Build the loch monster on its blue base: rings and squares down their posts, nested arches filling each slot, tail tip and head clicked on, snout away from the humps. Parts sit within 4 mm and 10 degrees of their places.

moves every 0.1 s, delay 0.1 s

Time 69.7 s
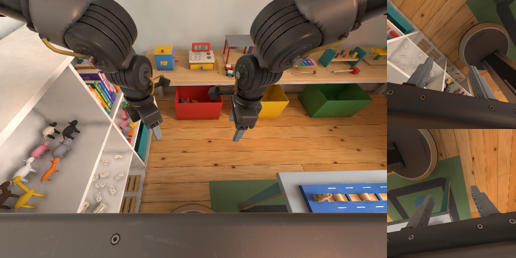C555 R529599316500600500500500600070e584500312 L461599316500600500560500420066e406501312 E500555

B428500501
B428500501
B425500502
B426500501
B424500501
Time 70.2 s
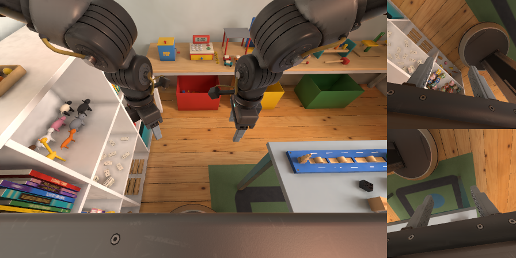C555 R529599316500600500500500600070e584500313 L461599316500600500560500420066e406501313 E500555

B423500501
B422500502
B422500501
B422500501
B422500501
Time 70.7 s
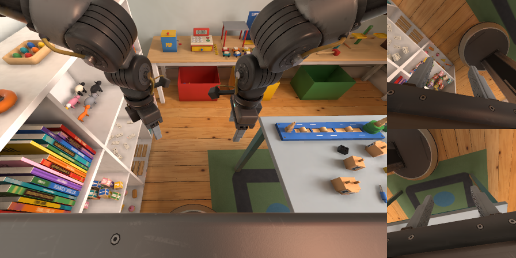C555 R529599317500600500500500600070e584500309 L461599316500600500560500420066e406501309 E500555

B423500501
B423500501
B424500502
B424500502
B424500501
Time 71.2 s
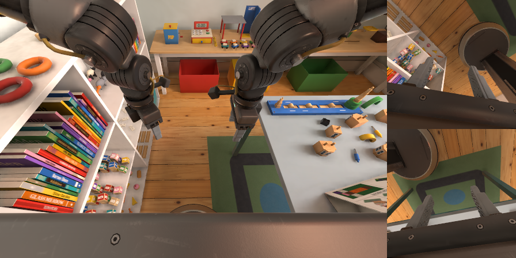C555 R529599317500600500500500600070e584500309 L461599316500600500560500420066e406501309 E500555

B426500501
B426500501
B429500501
B429500501
B431500501
